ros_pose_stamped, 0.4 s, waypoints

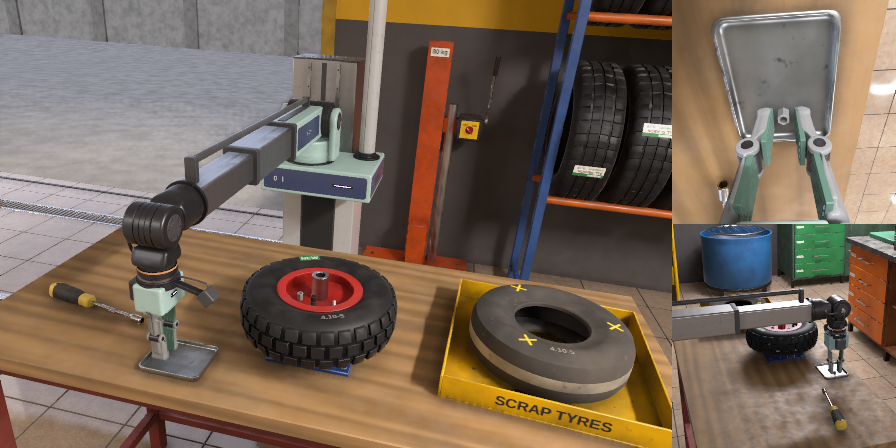R 951 -1 28, 0 0 -100, 100 -3 0, 18. Base. Camera 1614 427 586, -90 -19 -39, -23 97 5
pose: {position: {x: 0.9514, y: -0.0012, z: 0.0278}, orientation: {x: -0.716, y: -0.698, z: 0.000, w: 0.000}}
gripper: {position: 0.0184}
base: {forward: 0.0000, left: 0.0000, turn_left: 0.000}

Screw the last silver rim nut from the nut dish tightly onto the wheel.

pose: {position: {x: 0.9513, y: -0.0011, z: 0.0247}, orientation: {x: -0.716, y: -0.698, z: 0.000, w: 0.000}}
gripper: {position: 0.0004}
